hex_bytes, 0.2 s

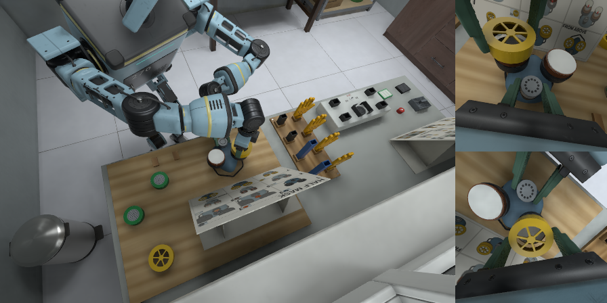R 115 711 370, 1 100 -1, 36 0 93, 82. L 40 761 413, 28 65 -71, -93 -1 -37, 42. Base. Camera 839, 7 90 43, 100 -8 0

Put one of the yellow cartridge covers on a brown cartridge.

80A8048A980080080058C800800800800800800B63800800800
